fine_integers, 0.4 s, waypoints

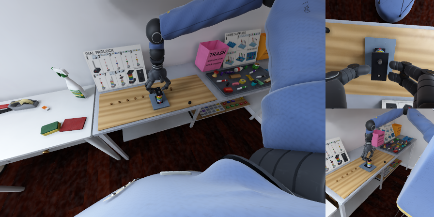R 682 -107 114, 1 1 -100, -9 100 1, 43, tips 0 -34 159, 15 31 160, -15 31 160. Base. Camera 130 -21 637, 60 -13 -79, -21 -98 0
68247,-10694,11445,-1482,31285,90,4283,0,-3400,15894,1517,3130,16050,-1517,3135,16033,0,0,0

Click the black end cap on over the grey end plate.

68141,-11183,13945,-1483,31287,89,2967,0,-2701,15898,1517,2504,16050,-1517,2635,16033,5,3,6
